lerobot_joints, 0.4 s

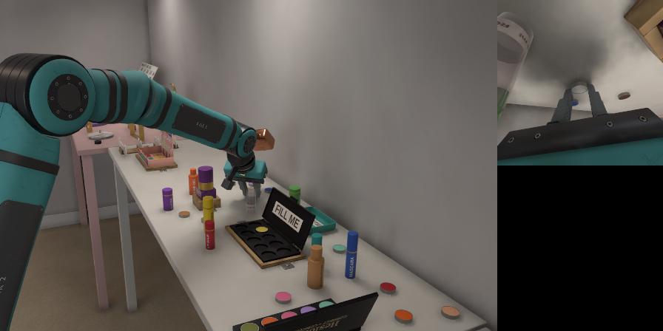R joints -14 22 92 13 35 -22, 931 250 23, 47 25 -84, -46 89 0, 29. Camera 79 -654 492, 65 70 -30, 73 -68 0
{"j1.pos": -14.3, "j2.pos": 21.9, "j3.pos": 91.7, "j4.pos": 12.6, "j5.pos": 35.0, "j6.pos": -21.8, "grip.pos": 26}

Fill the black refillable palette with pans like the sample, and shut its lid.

{"j1.pos": -13.0, "j2.pos": 17.5, "j3.pos": 89.9, "j4.pos": 11.8, "j5.pos": 41.3, "j6.pos": -21.2, "grip.pos": 25}
